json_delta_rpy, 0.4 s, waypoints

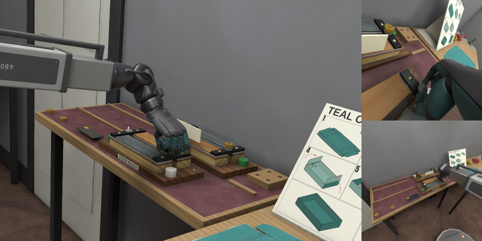R 694 67 58, 4 3 -100, 59 -81 0, 1, tips 18 32 104, 18 64 105, 7 33 77, -8 30 70, -17 31 62. Base. Camera 200 -1090 527, 39 88 -28, 92 -38 9

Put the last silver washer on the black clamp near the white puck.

{"arm": {"position": {"x": 0.9, "y": -0.5, "z": -6.5}, "grip": 0.00, "thumb": {"thumb_x": 0.1, "thumb_y": 2.4, "thumb_z": -1.3}, "index": {"index_x": 0.3, "index_y": -3.4, "index_z": -1.4}, "middle": {"middle_x": 0.0, "middle_y": 0.1, "middle_z": -0.3}, "ring": {"ring_x": -0.1, "ring_y": -0.1, "ring_z": -0.7}, "little": {"little_x": 0.5, "little_y": -0.1, "little_z": 0.4}}, "base": {"forward": 0.0, "left": -0.1, "turn_left": 0.0}}
